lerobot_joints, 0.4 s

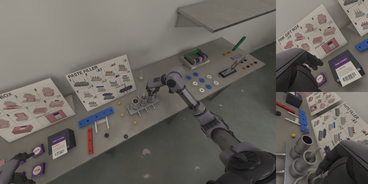R joints 10 36 114 58 -84 -27, 490 -334 150, 5 1 -100, 69 72 4, 4, tips 15 36 124, 21 55 125, 5 53 125, -12 43 55, -28 40 51. L joints 2 39 134 31 -92 26, 443 359 216, 0 0 -100, -100 0 0, 96, tips 15 12 123, 26 -105 124, 5 -106 125, -16 -106 122, -40 -102 103. Torso joints 526. Base. Head -34 58. Camera 217 -39 775, 44 -30 -85, -56 -83 0
{"right_j1.pos": 10.0, "right_j2.pos": 35.6, "right_j3.pos": 114.0, "right_j4.pos": 58.4, "right_j5.pos": -83.7, "right_j6.pos": -27.3, "right_grip.pos": 4, "right_thumb_x.pos": 15.4, "right_thumb_y.pos": 35.6, "right_thumb_z.pos": 124.3, "right_index_x.pos": 21.2, "right_index_y.pos": 55.3, "right_index_z.pos": 125.1, "right_middle_x.pos": 5.0, "right_middle_y.pos": 53.5, "right_middle_z.pos": 125.1, "right_ring_x.pos": -11.8, "right_ring_y.pos": 43.4, "right_ring_z.pos": 55.4, "right_little_x.pos": -27.8, "right_little_y.pos": 40.3, "right_little_z.pos": 50.9, "left_j1.pos": 2.3, "left_j2.pos": 39.3, "left_j3.pos": 134.5, "left_j4.pos": 31.4, "left_j5.pos": -92.3, "left_j6.pos": 26.3, "left_grip.pos": 100, "left_thumb_x.pos": 15.0, "left_thumb_y.pos": 12.0, "left_thumb_z.pos": 123.1, "left_index_x.pos": 25.9, "left_index_y.pos": -105.4, "left_index_z.pos": 124.4, "left_middle_x.pos": 5.0, "left_middle_y.pos": -106.2, "left_middle_z.pos": 125.3, "left_ring_x.pos": -16.1, "left_ring_y.pos": -106.3, "left_ring_z.pos": 121.7, "left_little_x.pos": -39.7, "left_little_y.pos": -102.0, "left_little_z.pos": 103.2, "t1.pos": 526.5, "forward.pos": 0.0, "left.pos": 0.0, "turn_left.pos": 0.0, "pan.pos": -33.9, "tilt.pos": 57.9}

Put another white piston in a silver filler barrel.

{"right_j1.pos": 9.7, "right_j2.pos": 35.3, "right_j3.pos": 113.7, "right_j4.pos": 58.1, "right_j5.pos": -83.3, "right_j6.pos": -27.8, "right_grip.pos": 0, "right_thumb_x.pos": 15.7, "right_thumb_y.pos": 45.6, "right_thumb_z.pos": 121.2, "right_index_x.pos": 21.2, "right_index_y.pos": 50.9, "right_index_z.pos": 123.4, "right_middle_x.pos": 5.0, "right_middle_y.pos": 47.2, "right_middle_z.pos": 122.0, "right_ring_x.pos": -11.7, "right_ring_y.pos": 43.0, "right_ring_z.pos": 55.8, "right_little_x.pos": -27.4, "right_little_y.pos": 39.6, "right_little_z.pos": 50.6, "left_j1.pos": 2.3, "left_j2.pos": 39.3, "left_j3.pos": 134.5, "left_j4.pos": 31.4, "left_j5.pos": -92.3, "left_j6.pos": 26.3, "left_grip.pos": 100, "left_thumb_x.pos": 15.0, "left_thumb_y.pos": 12.0, "left_thumb_z.pos": 123.1, "left_index_x.pos": 25.9, "left_index_y.pos": -105.4, "left_index_z.pos": 124.4, "left_middle_x.pos": 5.0, "left_middle_y.pos": -106.2, "left_middle_z.pos": 125.3, "left_ring_x.pos": -16.1, "left_ring_y.pos": -106.3, "left_ring_z.pos": 121.7, "left_little_x.pos": -39.7, "left_little_y.pos": -102.0, "left_little_z.pos": 103.2, "t1.pos": 526.5, "forward.pos": 0.0, "left.pos": 0.0, "turn_left.pos": 0.0, "pan.pos": -33.9, "tilt.pos": 57.9}
